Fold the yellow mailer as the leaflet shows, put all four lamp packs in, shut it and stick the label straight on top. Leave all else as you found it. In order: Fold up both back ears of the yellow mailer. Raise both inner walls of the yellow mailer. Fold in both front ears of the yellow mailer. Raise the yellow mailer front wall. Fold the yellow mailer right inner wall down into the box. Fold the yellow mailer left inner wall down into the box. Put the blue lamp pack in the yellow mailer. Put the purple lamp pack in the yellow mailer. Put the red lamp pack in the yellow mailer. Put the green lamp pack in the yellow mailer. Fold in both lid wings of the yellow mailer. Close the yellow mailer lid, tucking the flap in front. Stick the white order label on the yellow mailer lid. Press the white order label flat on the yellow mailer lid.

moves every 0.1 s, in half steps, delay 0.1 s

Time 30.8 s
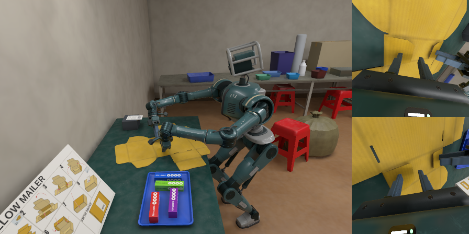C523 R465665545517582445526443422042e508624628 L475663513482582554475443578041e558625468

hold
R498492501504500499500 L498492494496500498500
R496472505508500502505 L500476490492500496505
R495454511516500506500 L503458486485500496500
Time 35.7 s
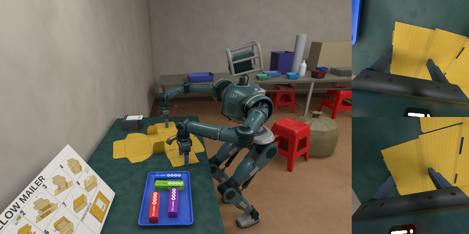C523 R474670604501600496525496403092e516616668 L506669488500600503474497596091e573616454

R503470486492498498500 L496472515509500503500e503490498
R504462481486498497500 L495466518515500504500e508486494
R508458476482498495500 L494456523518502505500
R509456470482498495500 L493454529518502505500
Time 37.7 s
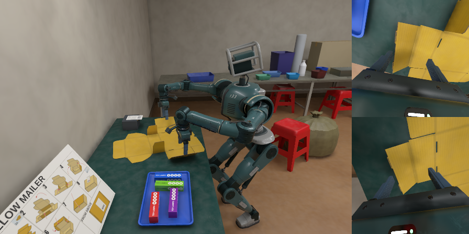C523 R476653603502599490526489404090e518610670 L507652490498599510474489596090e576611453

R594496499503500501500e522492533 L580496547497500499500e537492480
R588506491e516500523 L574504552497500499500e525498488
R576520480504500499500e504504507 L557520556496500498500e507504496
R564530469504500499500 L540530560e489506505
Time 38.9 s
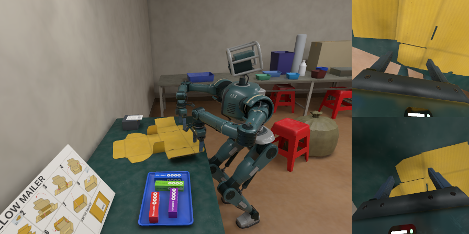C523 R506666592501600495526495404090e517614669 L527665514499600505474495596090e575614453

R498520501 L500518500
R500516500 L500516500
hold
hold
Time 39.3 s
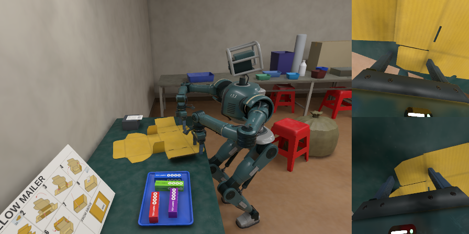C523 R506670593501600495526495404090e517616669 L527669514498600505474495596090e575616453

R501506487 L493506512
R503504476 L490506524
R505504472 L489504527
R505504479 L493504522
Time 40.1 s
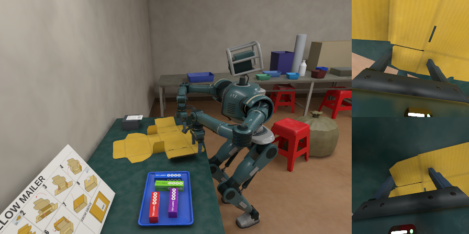C523 R506670589501600498526497403093e515616665 L526669517499600503473497596092e571616456

R507484481 L496484519
R507484478 L495482521
R507480478 L494480523
R507480481 L495480521
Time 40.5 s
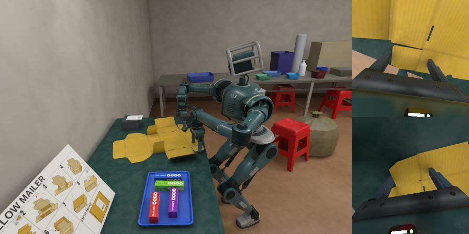C523 R506667589500600498525498403093e515614664 L526666517500600502473498596093e570614457

R502490499 L499490503
R497502517 L505504482
R494520523 L508520476
R495532518 L507530481
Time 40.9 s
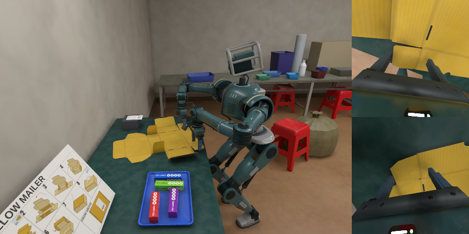C523 R506665590501600496526496404090e516614667 L526664516499600504474496596090e572614455

R497524509 L502524492e512502492
R499508503e502498503
L500500500e502500499
R500500500 Le502508499
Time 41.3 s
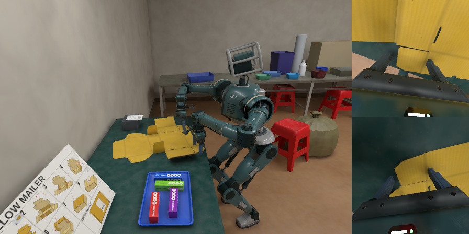C523 R505669593501600495526495404090e517616670 L527669514499600505474495596090e575615453

hold
R499500498 L498500501
R503502486 L496502512
R506504477 L492504524
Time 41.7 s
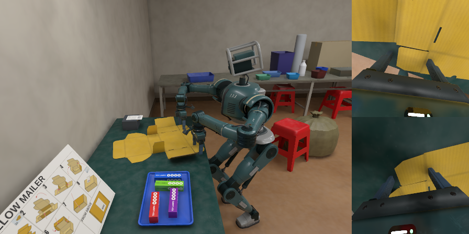C523 R505669593501600495526495404090e517616670 L527669514499600505474495596090e575616453

R506502477 L492504527
R505500479 L493500522
R505490482492500498500 L495490518508500502500
R505476482483498497500 L496476519518502505500
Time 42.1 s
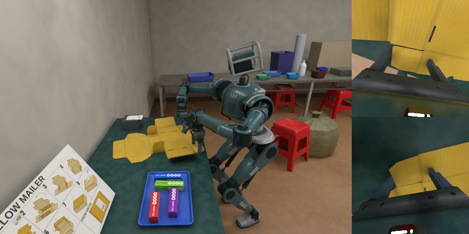C523 R506670589501600497526496403093e516616666 L526669517499600503473497596092e571616456

R507464478472498495500 L497464524530502509500
R508458473462498490500 L495458528538502510500
R512456468456498489500 L492456534544502511500
R513456462453498488489 L491456540548502514489
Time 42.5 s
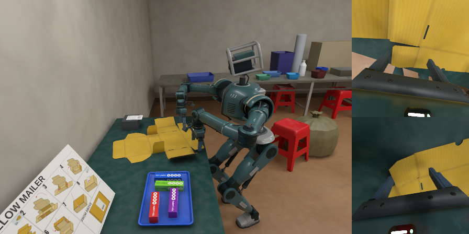C523 R506663588504598483525482405093e518615671 L525662518495598517474482595093e577615452

R513462458453498488500 L489464541545500513500
R508466468462500490480 L491468530538500510480
R509474470467500491500e514508517 L492474532533500509500
R509488467474500493484e507510507 L492486532526500507484
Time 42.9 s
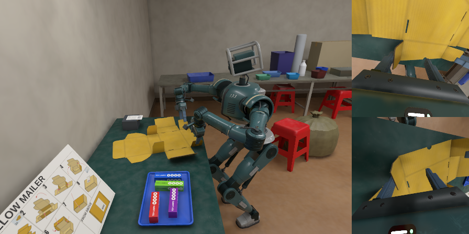C523 R509653581513587452523451416071e523618678 L523653526487587548477450584070e584619449

R509502467482500495500e500510500 L492500534518500505500
R511514466488500496484 L490512536512500504485e489510505
R509526467 L492526532
R507536471499500498493 L493536526502500499493
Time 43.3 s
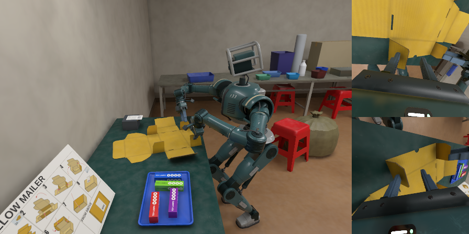C523 R511655573515580442521440423046e522621676 L521654533484580558479440577046e582621450

R505544479503500501500 L495546521496500498500
R501544487507500503500 L495544513494500499500
R502534492 L498534508494500499500
R501522497 L499522503
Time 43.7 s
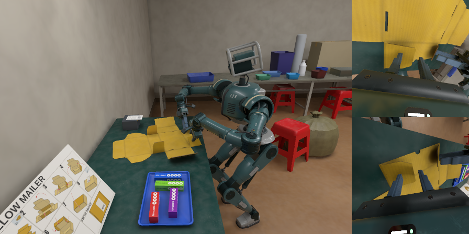C523 R512662569515581444522442421042e520623673 L520662537485581556479442578041e579624452

R500510500 L499510503
hold
R500508500 L500508500
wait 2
R498492504504500499500 L499492496496500498500
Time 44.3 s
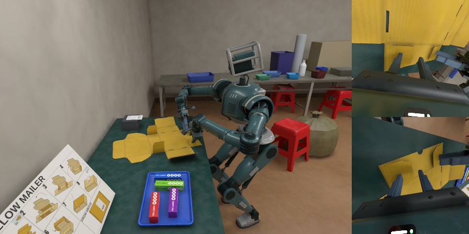C523 R512664569514582444522443421042e520624673 L520664538485582555479443579041e579624452

R496476508510500500505 L499476491492500496505
R496458512516500506500 L501458487485500496500
R496448515522500507515 L504448485478500496516
R495436521527500508500 L505436479471500493500
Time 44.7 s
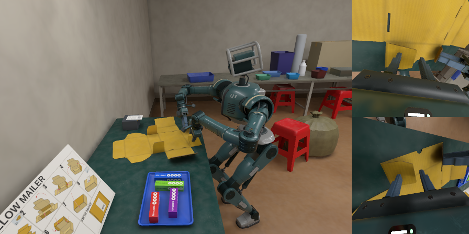C523 R511660570513586451523449417047e519620671 L520659536487586550477449583046e577621453

R495434521531504506535 L502432474472496490540
R502458503529522500500 L479454466490476485540
R508488483523544494500e480462453 L453480459510456479540e503488501
R509502474522554493500 L443494454519446478534e508500494
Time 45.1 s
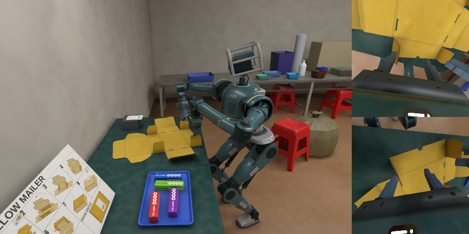C523 R511647574507595469517468407075e514610664 L519646530491593534467464588076e571611456

R509504474522556493500 L441494455517444479500
R511508471519558492500 L442494457519444478500
R514514467515558494500 L440494458519444478500
R515520461512560497500 L438496465523448477500
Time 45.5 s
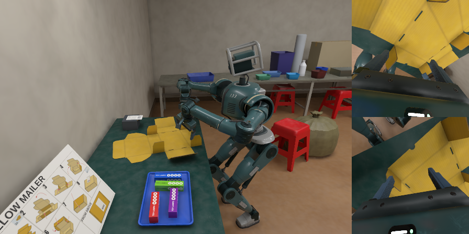C523 R513649567502599484470485406090e510603648 L505644519490589545425464556110e572612455

R517524457509560496500 L436498476528452477500
R516528453506560498500 L431504487532454476500
R515532451506560501500 L429506495538458477500
R518532452506560501500 L426508502541460479500
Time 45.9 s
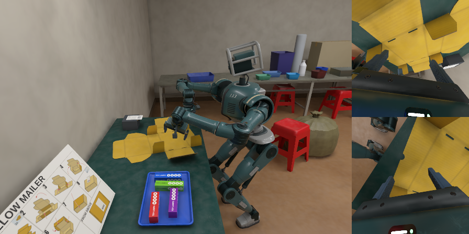C523 R516653558499600490436492424090e508602638 L493644514488581557407470522110e568614458

R517532454506558501500 L426510504541462479500
R515528458504554499500 L431520505540466480500
R513522465503544501500 L440530504535472484500
R508516476503532501500 L456540503525478488500
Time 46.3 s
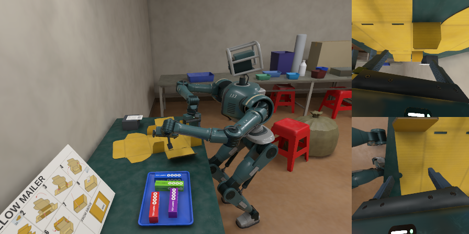C523 R520661547495600497408494462090e508603621 L475648515480560577402487484110e559624466

R506514484503520501500 L472546502516484492500
R503522493500510500500 L486542500508492497500
R502530499 L496534501
R500528500 L498538501
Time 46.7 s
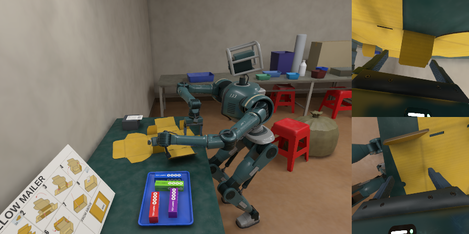C523 R521664544494600499404494474090e509604618 L470656515475553581404495474110e558628469

R500522500 L500542500
R500518500 L502538499
R500516500 L500530500
L500526500
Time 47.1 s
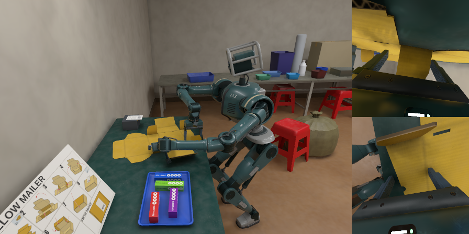C523 R521669544495600498404494474090e508607618 L470665515475553581404495474110e558633471

L500522500e498502501
L500526500
L501530497
L501530497
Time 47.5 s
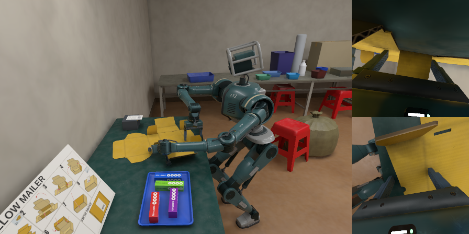C523 R521670544495600498404495474090e508607618 L469666516475551582404495474110e558633471

L501530497
hold
hold
R491508494
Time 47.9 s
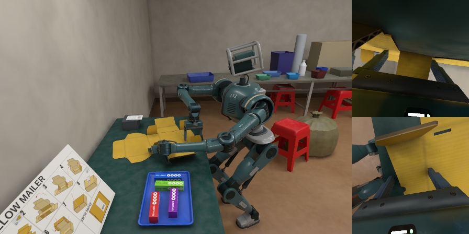C523 R521670544495600498404495474090e508607618 L470666516476550583404497474110e557633472

R482506488
R477504487
R477504491
R481502493
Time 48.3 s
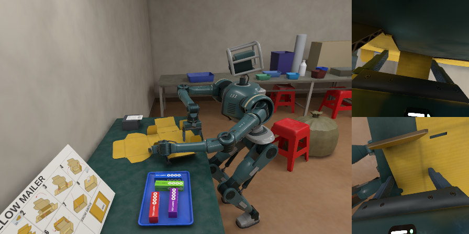C523 R519670543496600499404496473091e509608617 L470667516476550583404497474110e557633472

R485498496
R482494495
R482488495
R481484493
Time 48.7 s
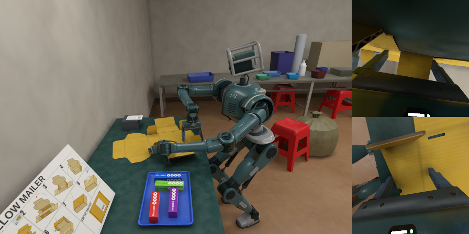C523 R518669543496600499404496473092e509607617 L470666516476550583404497474110e557633472

R481482493
R481480493
R478478493
R478474493497502509500
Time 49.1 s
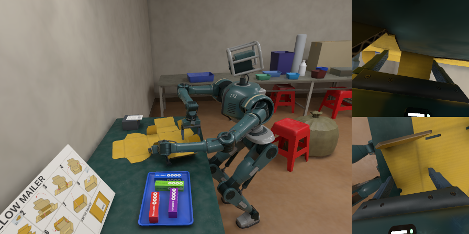C523 R517666542496600499404496473092e509606617 L470666516476550583404497474110e557633472

R481474493496502512500e504470502
R502486499497502507500e502480503
R523504506501502497500
R529530507501500494500
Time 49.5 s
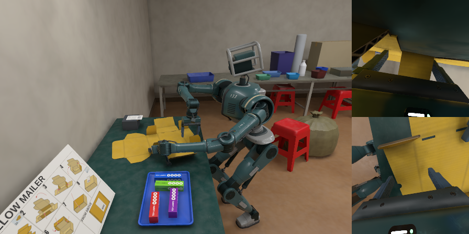C523 R518662542492600498404492474090e509602617 L470667516476550583404497474110e557633472

R517550503501500497500
R496540498
R481516496
R477504494
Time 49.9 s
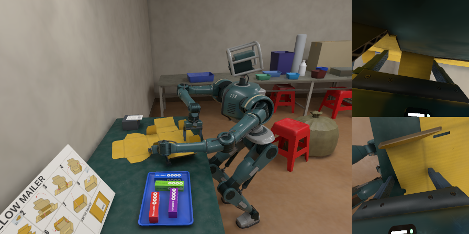C523 R519669543494600499404494474090e509606617 L470667516476550583404497473110e557633472

R481498493
R488488496497500509500
R488476496495500521500
R485466496491500530500
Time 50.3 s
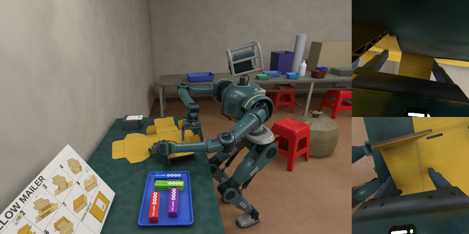C523 R517667542488599497404488474091e509604617 L470666516476550583404497474110e557633472

R482458495489500537500
R477454494487502542500
R474456493487502542500
R470460491490502538500
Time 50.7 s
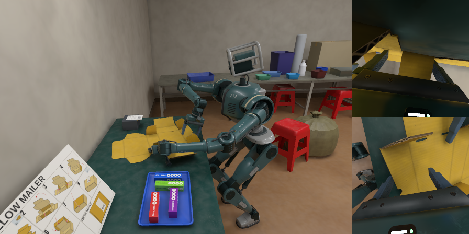C523 R516658542462592490412460476092e511595617 L470666516476550583404497474110e557633472

R467466491490502531500
R466474489489498519500
R467478491487494509485
R471488493488494503500
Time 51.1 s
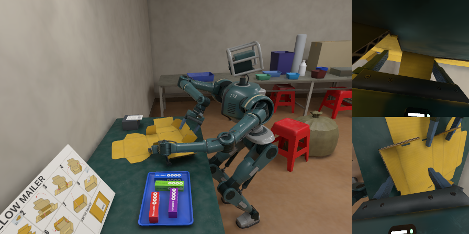C523 R511652540449585483418447478091e511592617 L470666516476550583404497474110e557633472

R475496495488494501473
R478504496487492499500
R482510495489492498475
R491514497492494491500
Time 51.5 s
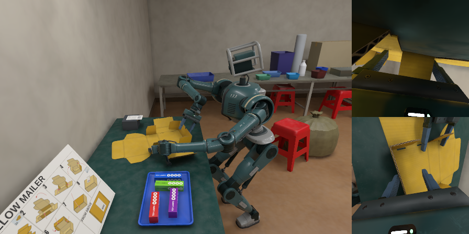C523 R507651539452583473419446478056e510593624 L470666516476550583404497474110e557633472

R497518499492494481479
R501524502497494463500
R501528502506496448479
R506526501513498441500
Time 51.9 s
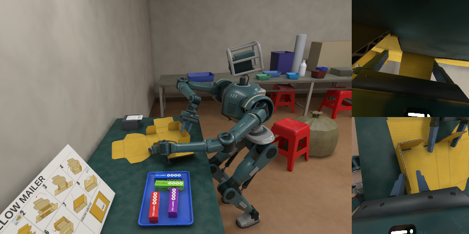C523 R508656540476592470408468475022e508600630 L470666516476550583404497474110e557633472

R508520502514500442478
R510512500509500460500
R508508502504500481500
R506506501
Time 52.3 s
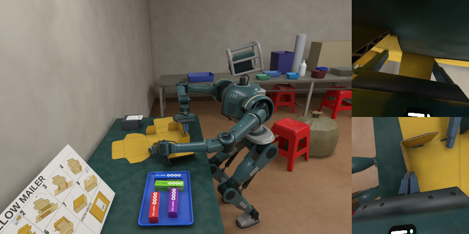C523 R510658540504597476403498474003e508605628 L470667516476550583404497473110e557633472

hold
R506506501501500494500
hold
hold
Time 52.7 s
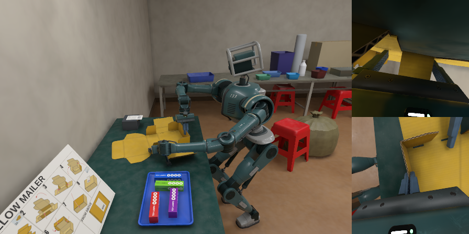C523 R510658540504597476404497474003e508605629 L470667516476550583404497473110e557633472

R500506500 L497512495
R494506499501498494500 L493496493493498504500
L497486485507498500500
R497506499 L504476478521500495500
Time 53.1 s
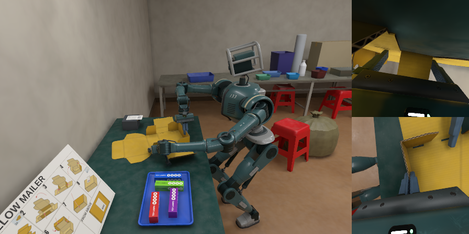C523 R510658540506597477404500473003e508605628 L469666515475551582404497473110e557633471

L508470483528500491500
L508464497527500489500
L509470503519500489500
L512484504510500491500
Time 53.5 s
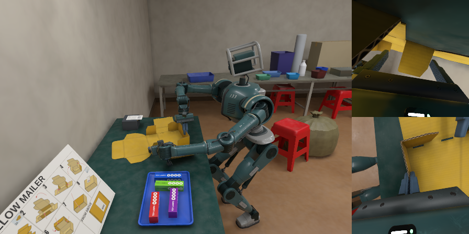C523 R510658540506597477404500473003e508605628 L471659512478536591404509473110e557633472

L514488503506498494500
L512484504
L516480506
L520478508
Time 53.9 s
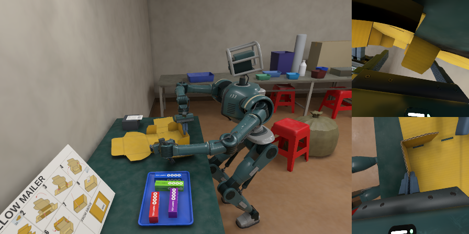C523 R510658540506597477404500473003e508605628 L473655513478533592405514472110e559634469

L527478511
L531478513
L535480513
L539482515
